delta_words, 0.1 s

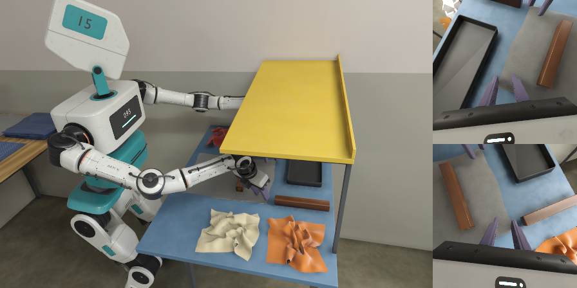R 109 817 933, 31 91 29, 70 0 -72, 36. L 182 817 1170, 11 91 -41, -97 0 -25, 36. Base. Camera 841, -4 52 85, 100 9 0

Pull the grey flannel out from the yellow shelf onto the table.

R down 1 L down 2 B500500500
